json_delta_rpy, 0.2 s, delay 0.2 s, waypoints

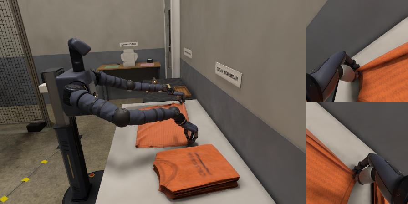R 726 -244 853, 0 0 -100, 100 1 0, 1, tips 15 34 125, 22 50 126, 5 51 126, -12 47 122, -28 49 109. L 807 375 849, 35 0 -94, -94 0 -35, 0, tips 15 -36 125, 22 -50 126, 2 -48 125, -13 -47 121, -28 -49 109. Base. Camera 470 -1249 1499, 3 93 -36, 100 -6 -5

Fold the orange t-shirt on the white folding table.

{"right": {"position": {"x": -0.8, "y": 0.5, "z": 0.2}, "rotation": {"roll": 0.1, "pitch": 0.2, "yaw": 0.2}, "grip": 0.00, "thumb": {"thumb_x": 3.5, "thumb_y": 33.3, "thumb_z": -15.1}, "index": {"index_x": -3.7, "index_y": -17.3, "index_z": -8.1}, "middle": {"middle_x": -0.2, "middle_y": -10.9, "middle_z": -5.7}, "ring": {"ring_x": 0.1, "ring_y": 0.3, "ring_z": -0.1}, "little": {"little_x": 0.2, "little_y": 0.5, "little_z": 0.0}}, "left": {"position": {"x": 0.0, "y": -4.8, "z": -0.3}, "rotation": {"roll": 0.1, "pitch": 3.0, "yaw": 0.0}, "thumb": {"thumb_x": 3.1, "thumb_y": -32.9, "thumb_z": -15.0}, "index": {"index_x": -2.4, "index_y": 18.8, "index_z": -9.3}, "middle": {"middle_x": 2.7, "middle_y": 7.7, "middle_z": -4.0}, "ring": {"ring_x": 0.0, "ring_y": 0.1, "ring_z": 0.0}, "little": {"little_x": 0.1, "little_y": 0.0, "little_z": 0.0}}, "base": {"forward": 0.2, "left": 0.0, "turn_left": 0.0}}
